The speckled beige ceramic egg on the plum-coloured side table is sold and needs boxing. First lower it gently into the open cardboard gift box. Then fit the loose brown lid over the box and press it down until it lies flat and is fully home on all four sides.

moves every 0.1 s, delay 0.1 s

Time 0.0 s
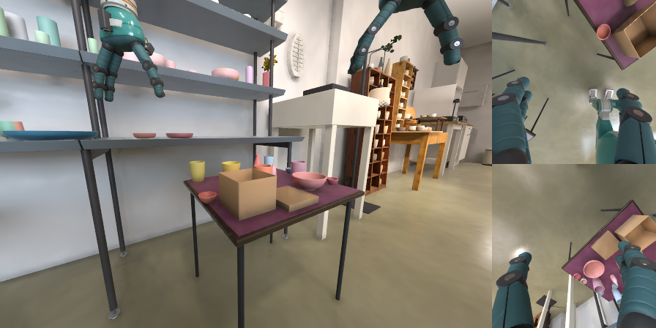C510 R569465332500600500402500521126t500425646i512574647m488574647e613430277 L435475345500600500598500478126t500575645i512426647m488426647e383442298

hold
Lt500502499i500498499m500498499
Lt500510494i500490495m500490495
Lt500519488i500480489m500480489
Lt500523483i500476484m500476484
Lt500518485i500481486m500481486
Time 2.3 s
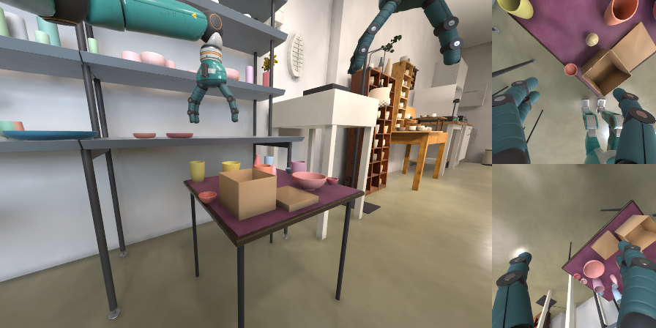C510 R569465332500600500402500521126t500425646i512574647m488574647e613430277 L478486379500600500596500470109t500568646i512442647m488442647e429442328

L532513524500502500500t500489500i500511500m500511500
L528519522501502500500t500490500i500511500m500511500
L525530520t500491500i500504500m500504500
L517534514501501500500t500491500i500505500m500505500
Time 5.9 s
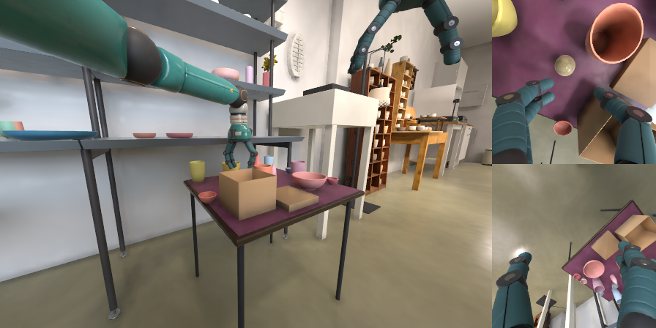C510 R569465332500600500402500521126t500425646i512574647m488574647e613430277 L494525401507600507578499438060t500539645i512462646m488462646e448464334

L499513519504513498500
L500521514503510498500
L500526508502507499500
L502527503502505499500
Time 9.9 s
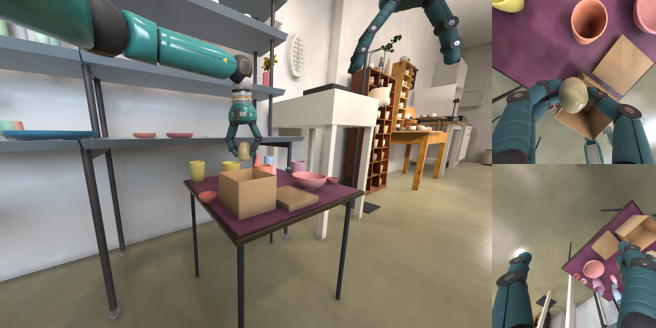C510 R569465332500600500402500521126t500425646i512574647m488574647e613430277 L498511377505599513593501463033t500525645i512475646m488475646e431450331

L507501460499489500500
L505501471499492500500e495492497
L503501483499495500500
L502500491499497500500
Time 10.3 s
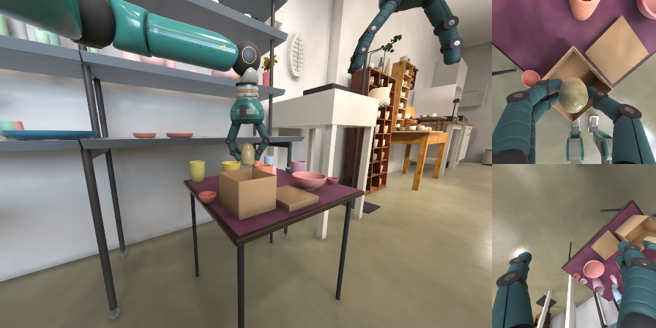C510 R569465332500600500402500521126t500425646i512574647m488574647e613430277 L501511364503599514597500476033t500525645i512475646m488475646e429447330

L501500496
hold
hold
hold
L500511502501499499500
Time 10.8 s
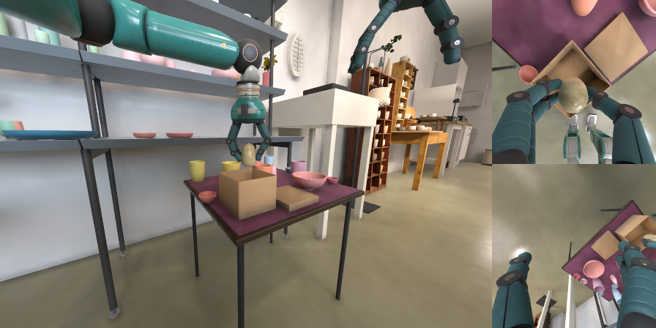C510 R569464332500600500402500521126t500425646i512574647m488574647e613430277 L501511363503599513597500477033t500525645i512475646m488475646e429447330

L501522503
L500531502
L500534501
L500534500
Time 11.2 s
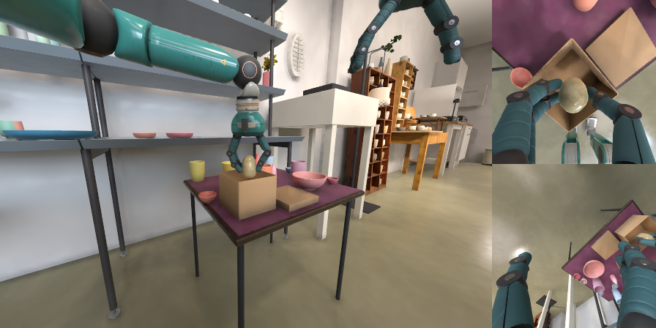C510 R569464332500600500402500521126t500425646i512574647m488574647e613430277 L501523364503599514597500478033t500525645i512475646m488475646e430453331

L500532499
L500526499
L500520500
L500514500
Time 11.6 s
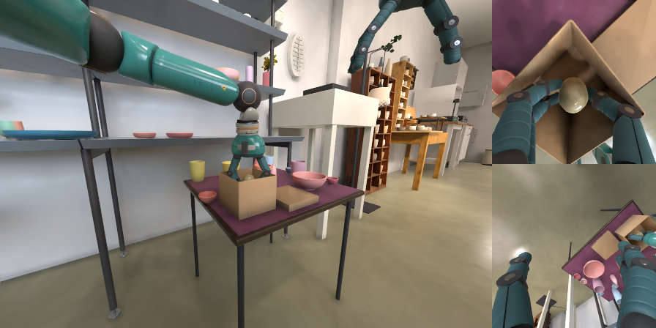C510 R569464332500600500402500521126t500425646i512574647m488574647e613430277 L501535364503599514597500477033t500525645i512475646m488475646e431459332

L500510500e501502500
L500507500e502500500
L500505500
L500504500
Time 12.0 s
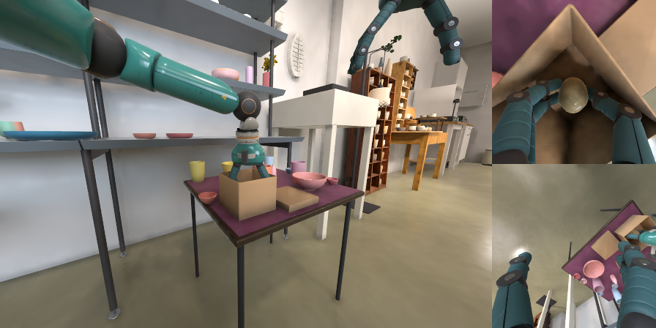C510 R569465332500600500402500521126t500425646i512574647m488574647e613431277 L501539364503599514597500478033t500525645i512475646m488475646e431461333

L500502500
hold
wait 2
L500501500
L499502500
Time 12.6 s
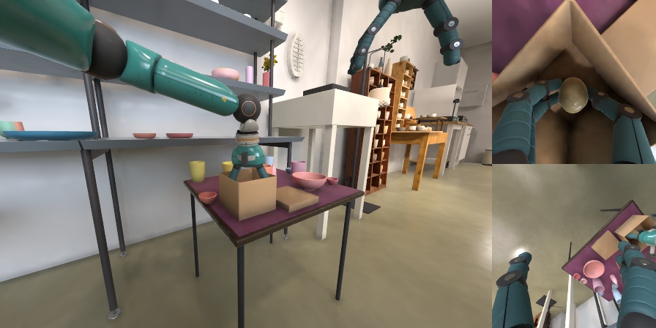C510 R569465332500600500402500521126t500425646i512574647m488574647e613430277 L501540364503599514597500478033t500525645i512475646m488475646e431461333

hold
L500501500
L500502499
hold
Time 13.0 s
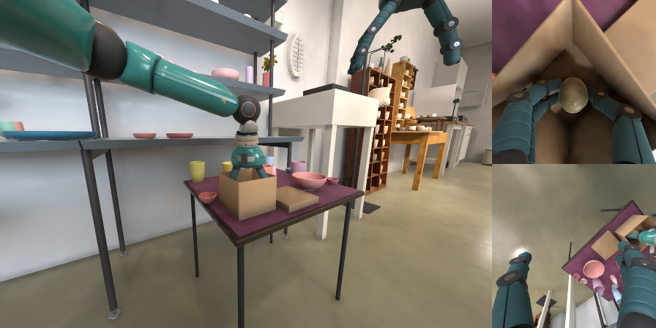C510 R569465332500600500402500521126t500425646i512574647m488574647e613430277 L501541364503599514597500478033t500525645i512475646m488475646e431461333

L500501500
L500500500
hold
hold
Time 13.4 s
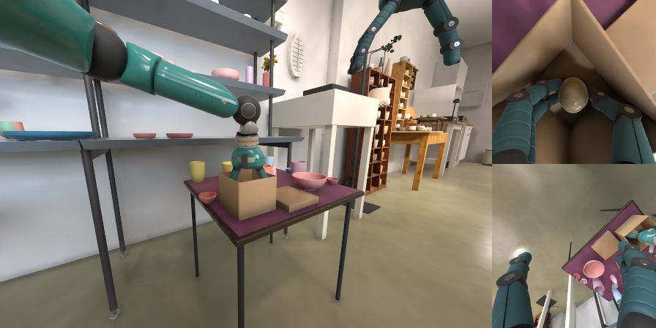C510 R569465332500600500402500521126t500425646i512574647m488574647e613430277 L501541364503599514597500478033t500525645i512475646m488475646e431461333

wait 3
Lt500493498i500506499m500506499
Lt500499500i500501500m500501500
Lt500501500i500499500m500499500
L500500500500499500500t500502500i500497500m500497500
Lt500503500i500496500m500496500
Lt500507500i500493500m500493500
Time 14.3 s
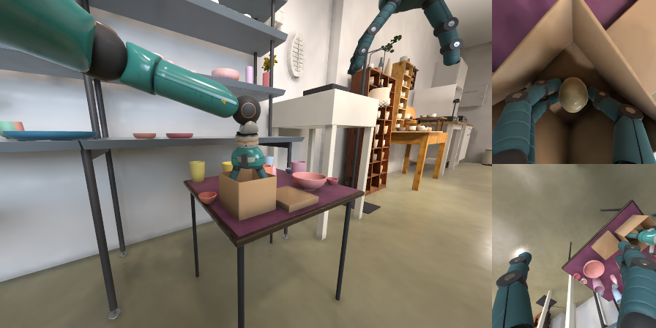C510 R569465332500600500402500521126t500425646i512574647m488574647e613430277 L501541364503599514598500478039t500528646i512472647m488472647e431461333

Lt500507500
Lt500505500
hold
hold
L500498500
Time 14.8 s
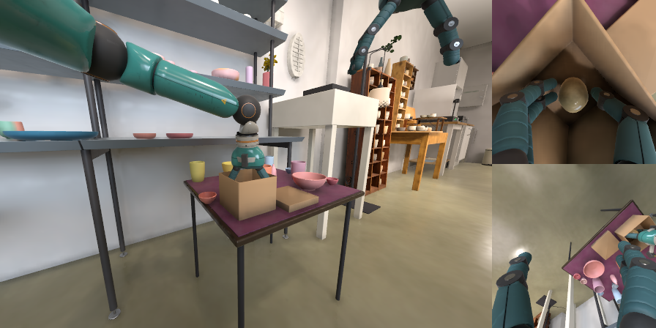C510 R569465332500600500402500521126t500425646i512574647m488574647e613430277 L501541364503599514598500478051t500535646i512467647m488467647e431461333

L500495500
L500489501
L500482501
L500476500
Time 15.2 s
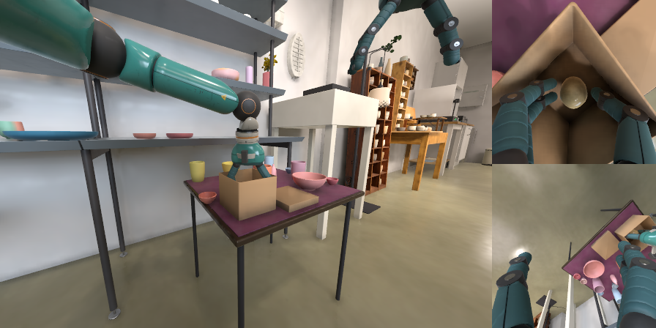C510 R569465332500600500402500521126t500425646i512574647m488574647e613430277 L501536364503599514598500478051t500535646i512467647m488467647e431459332

L500472500
L500470500
L500468500
L503466501500502501500
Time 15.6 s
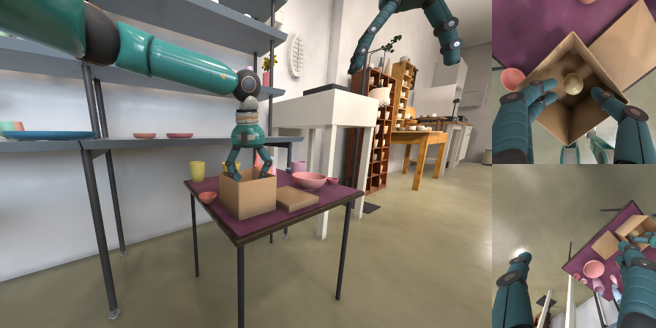C510 R569465332500600500402500521126t500425646i512574647m488574647e613430277 L501523364503599514598500478051t500535646i512467647m488467647e429454331

L509461503499506501500
L515465505498510501500t500507500i500493500m500492500e517485500
L520480506498514502500t500516500i500484500m500484500e524492502
L524494507498517502500t500523500i500477500m500477500e529500504
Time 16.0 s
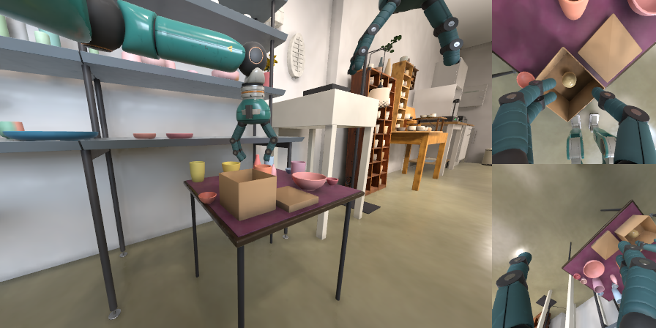C510 R569465332500600500402500521126t500425646i512574647m488574647e613430276 L507510365503599511594501465064t500541646i512460647m488460647e435448331

L528501509497518502500t500525500i500474500m500474500
L530502510497517502500t500527499i500477500m500477500
L532503509498517502500t500525495i500476495m500477495
L530507509498518502500t500518494i500480493m500480493
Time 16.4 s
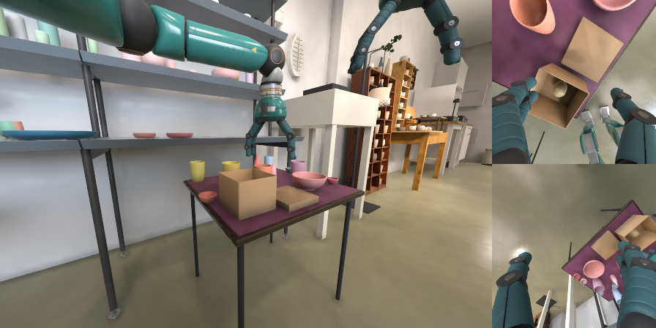C510 R569465332500600500402500521126t500425646i512574647m488574647e613430277 L519510369502600506581502442126t500574645i512429647m488430646e451451332

L527511509498518501500t500511495
L524518508498516501500
L521526508499513501500
L517535508499511501500t500501499
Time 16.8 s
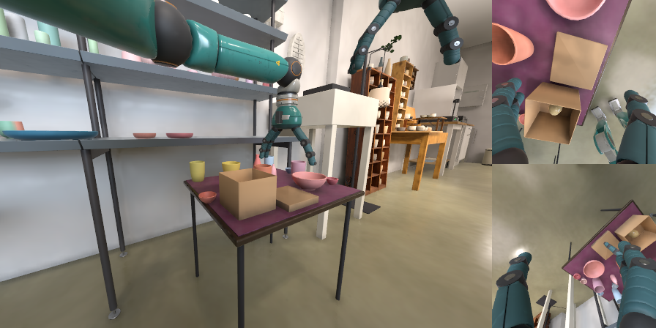C510 R569465332500600500402500521126t500425646i512574647m488574647e613430277 L530518373501600502565501424126t500585640i512417641m488417641e466458331

L511544506499510501500
L506544504499508501500
L503535503500506500500
L501523503500504500500
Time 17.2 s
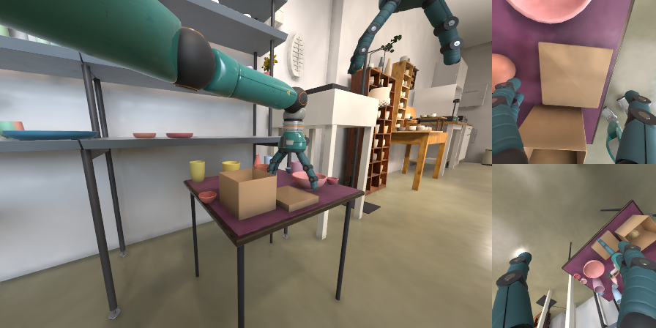C510 R569465332500600500402500521126t500425646i512574647m488574647e613430277 L533535375500600500555500417126t500585639i512416641m488416641e474469329

L500513502500502500500
L501507501
hold
L500500500
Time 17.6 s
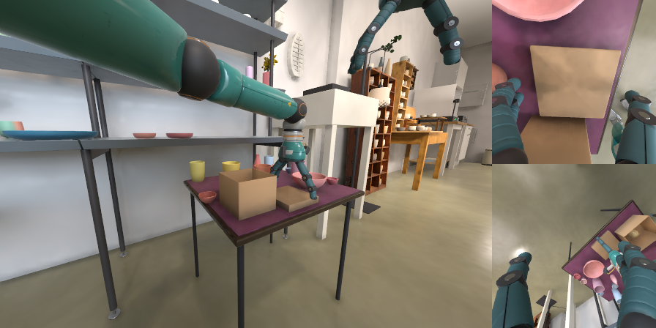C510 R569465332500600500402500521126t500425646i512574647m488574647e613430277 L534539375500600500554500416126t500585639i512416641m488416641e476471329

hold
hold
L499505500500501500500t500499501
L498511500t500496502i500502501m500502501
L498513500i500502502m500502502
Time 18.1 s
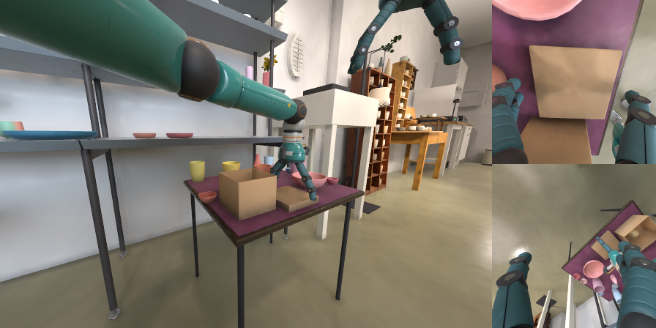C510 R569465332500600500402500521126t500425646i512574647m488574647e613430277 L533542375500600500553500415126t500583641i512417641m488417641e475472329

L499510500t500495503i500504503m500504503
L500506500t500497502i500504503m500504503
L500502500i500506503m500506503
Lt500497502
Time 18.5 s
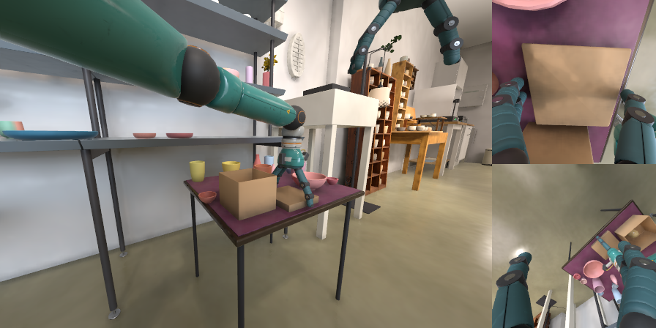C510 R569465332500600500402500521126t500425646i512574647m488574647e613430277 L533544375500600500553500415126t500579643i512422644m488422644e476474328

Li500506503m500506503
Lt500497502m500504502
Lt500497501i500504501m500504501
Lt500496501i500506500m500506500
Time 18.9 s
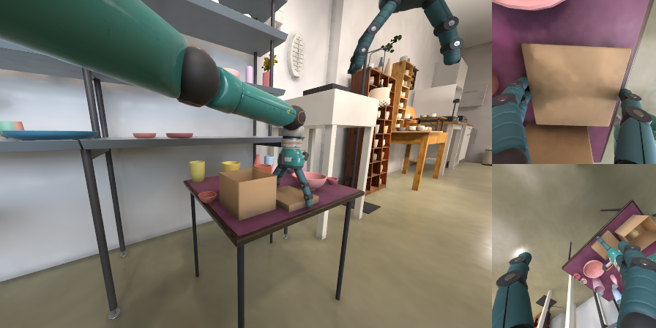C510 R569465332500600500402500521126t500425646i512574647m488574647e613430277 L533544375500600500553500415126t500576645i512427647m488427646e476474329

Lt500496501
Lt500496500i500505500m500505500
Lt500497501i500501501m500501501
Lt500494503i500504502m500504502
L500498500t500494503
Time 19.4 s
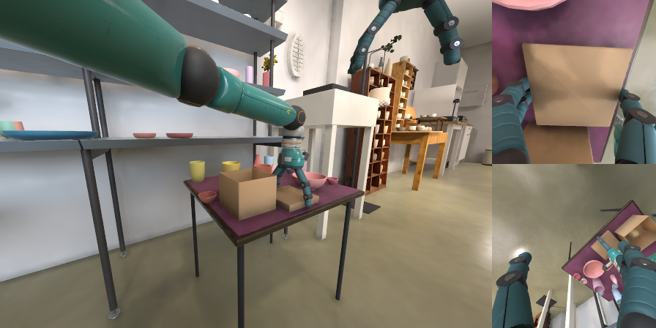C510 R569465332500600500402500521126t500425646i512574647m488574647e613430277 L533544375500600500553500415126t500574645i512430646m488430646e476474329

L500488500t500494502i500506501m500506501
L500475500501500500500
L500463500502500499500
L500457499503500499500
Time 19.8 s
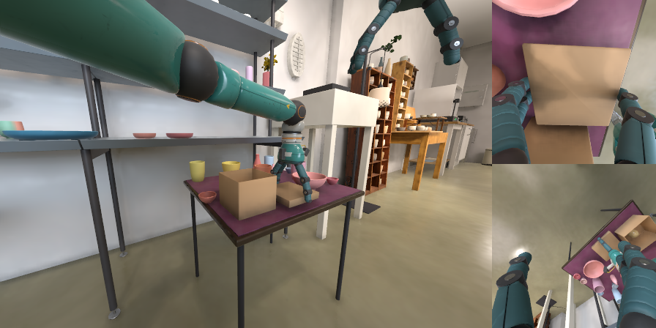C510 R569465332500600500402500521126t500425646i512574647m488574647e613430277 L533537375500600501553501415124t500573646i512432647m488432646e473468330

L498453499504500499500
L495453498504500499500
L485462494504500499500e472470504
L475474488503500499500e460475505
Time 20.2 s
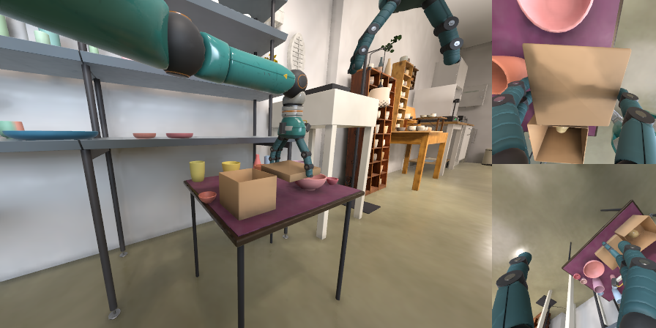C510 R569465332500600500402500521126t500425646i512574647m488574647e613430277 L530515374502600508553506415124t500573646i512432646m488432646e464456331

L463487482503500499500
L455497479503500499500
L451501477504500500500
L452502477503500500500
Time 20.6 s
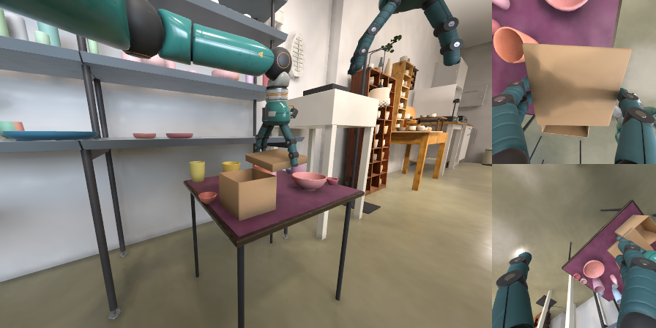C510 R569465332500600500402500521126t500425646i512574647m488574647e613431277 L515512367503599513553510416124t500573646i512432646m488432646e440450332

L462502481502500500500
L473502487501500500500
L485501492501501500500
L492500496
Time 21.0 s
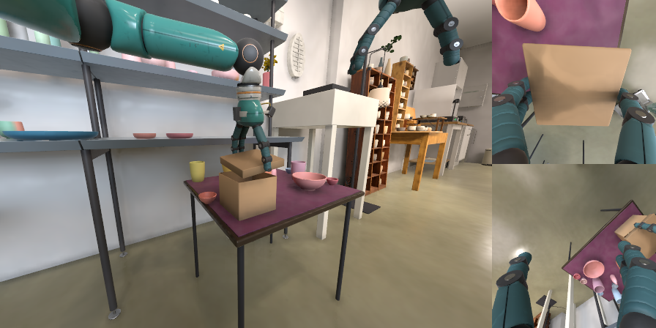C510 R569465332500600500402500521126t500425646i512574647m488574647e613431277 L500513360504598518554513417124t500573646i512432646m488432646e425449329

hold
hold
hold
L499505500499499500500
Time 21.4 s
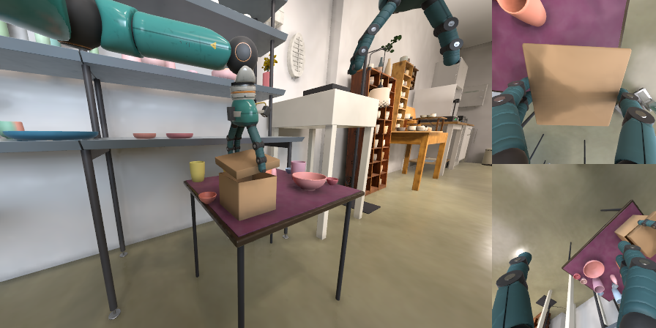C510 R569465332500600500402500521126t500425646i512574647m488574647e613431277 L499513359504598518553513416124t500573646i512432646m488432646e425449329

L499510500499499499500
L499512500
L500510501
L502507503
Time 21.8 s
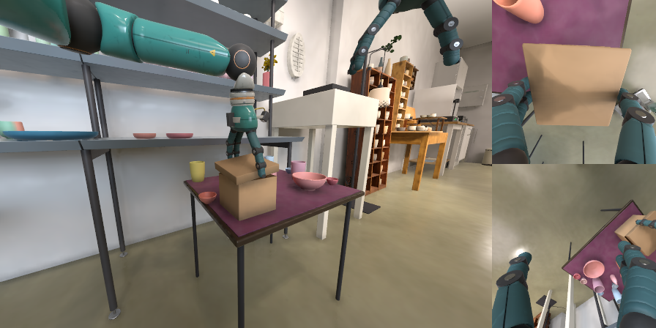C510 R569465332500600500402500521126t500425646i512574647m488574647e613431277 L498517359504598517554512417124t500573646i512432646m488432646e424451330

L503503506
L503501507
L502500507
L501501506498500500500
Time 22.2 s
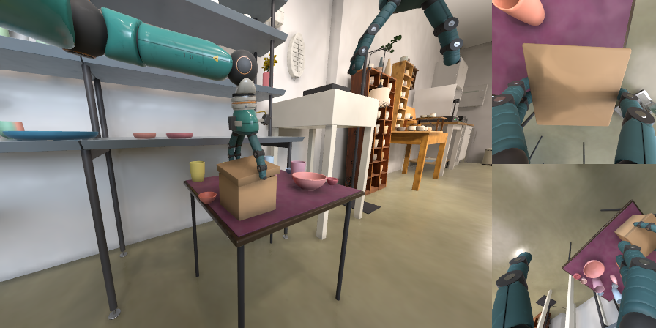C510 R569465332500600500402500521126t500425646i512574647m488574647e613431277 L499518362504599517554512416124t500573646i512432646m488432646e426452330

L501502506496500501500
L500504505495500501500e508500502
L500505505494500502500
L500505504493500502500
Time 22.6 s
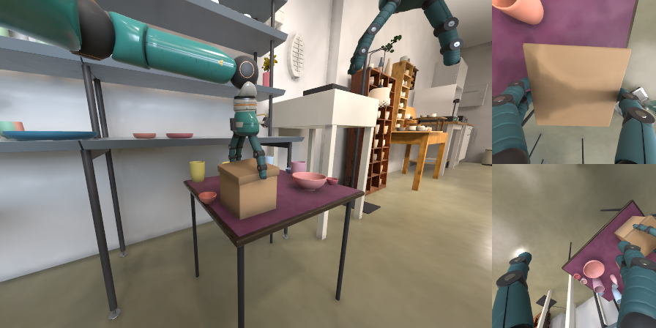C510 R569465332500600500402500521126t500425646i512574647m488574647e613430277 L499520364503600510554507416124t500573646i512432646m488432646e429453331

L501506503493500501500
L501507502494500501500
L501507502495500501500
L500505502
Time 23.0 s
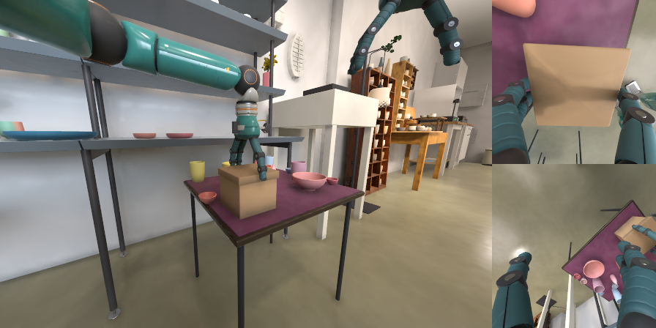C510 R569465332500600500402500521126t500425646i512574647m488574647e613431277 L500523365501600500553499415124t500573646i512432646m488432646e433455332

L500504501
L500503500
hold
hold
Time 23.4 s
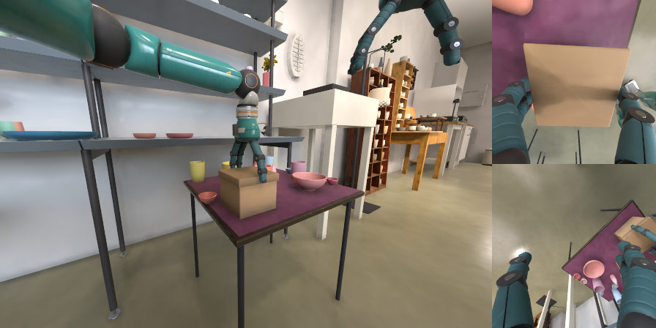C510 R569465332500600500402500521126t500425646i512574647m488574647e613431277 L500524365501600499553499415124t500573646i512432646m488432646e433456332

hold
L500501500t500492502i500507502m500507502
L500502500t500491502i500508502m500508502
L500503500t500490502i500509502m500509502
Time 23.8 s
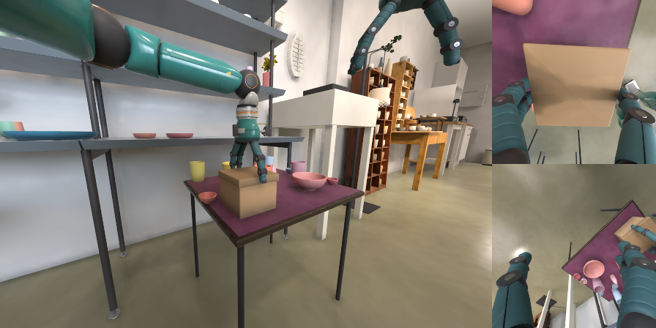C510 R569465332500600500402500521126t500425646i512574647m488574647e613431277 L500524365501600500553499415123t500572645i512432647m488432647e433456332

L500503500t500490503
L500504500
hold
hold
hold
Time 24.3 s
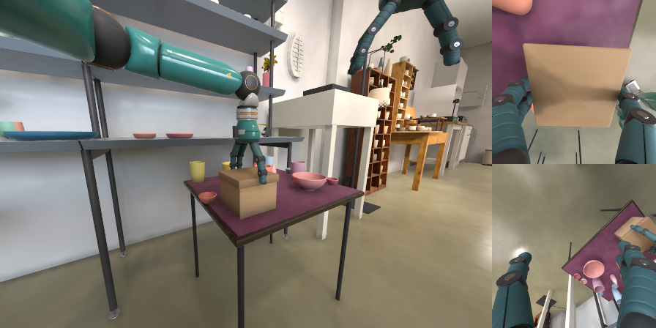C510 R569465332500600500402500521126t500425646i512574647m488574647e613431277 L500525365501600500553499415123t500573645i512433647m488433646e433457333

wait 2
L499502500t500495501i500504501m500504501
L499501500t500501500i500500501m500500501
Lt500502500i500499500m500499500
L500499500t500502500i500498500m500498500
L500494500t500503500i500497500m500497500
L500487500t500506498i500491498m500491498
L500477500t500509495i500487495m500487495
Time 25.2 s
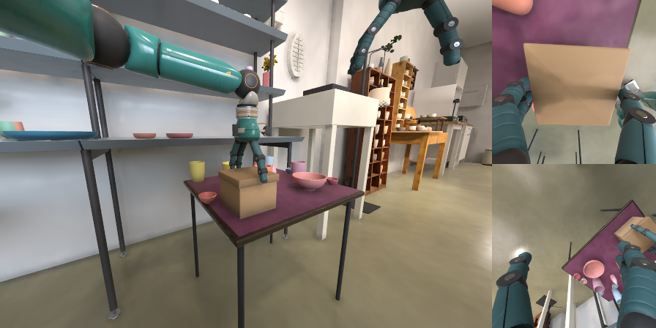C510 R569465332500600500402500521126t500425646i512574647m488574647e613431277 L500522365501600500554499416126t500578644i512427646m488427646e432455332

L500470499
L496467492
L492468484t500501499
L488471476
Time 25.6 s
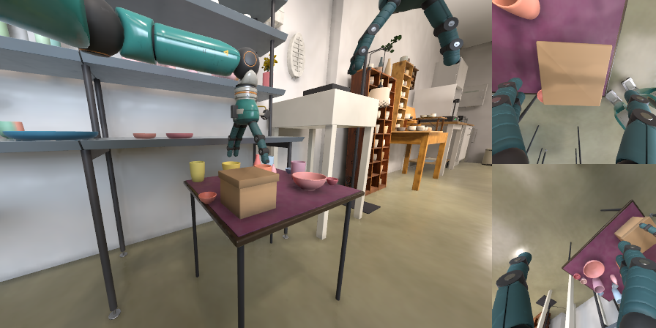C510 R569465332500600500402500521126t500425646i512574647m488574647e613431277 L497507360501600500553499415126t500585640i512417642m488417642e429449331

L486475471
L487480473e482486491
L490484478
L494492488499500501500
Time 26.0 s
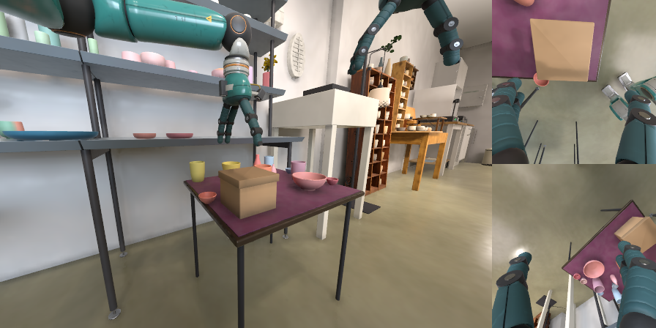C510 R569465332500600500402500521126t500425646i512574647m488574647e613431277 L493500350501600500553499415126t500585640i512417642m488417642e421444327

L498497496
hold
hold
hold
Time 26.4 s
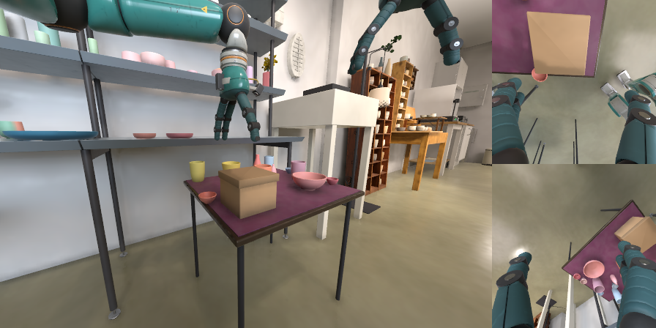C510 R569465332500600500402500521126t500425646i512574647m488574647e613430277 L492499349500600499553499415126t500585640i512417642m488417642e421443327

hold
hold
hold
hold
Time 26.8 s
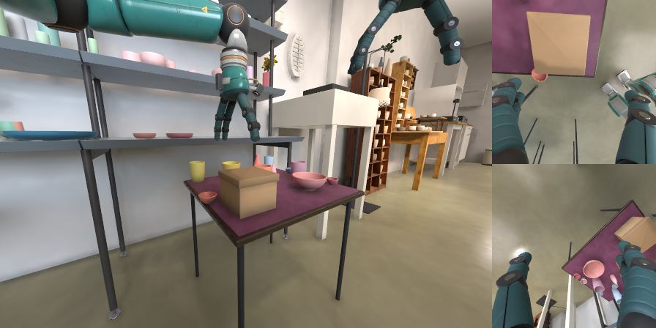C510 R569465332500600500402500521126t500425646i512574647m488574647e613430277 L492499349500600499553499415126t500585640i512417642m488417642e421443327

hold
hold
hold
hold
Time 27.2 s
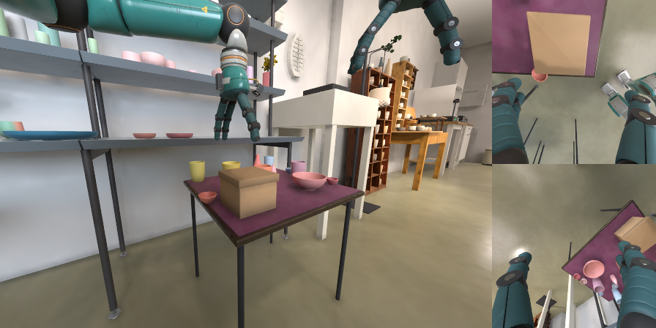C510 R569465332500600500402500521126t500425646i512574647m488574647e613430277 L492499349500600499553499415126t500585640i512417642m488417642e421443327

done
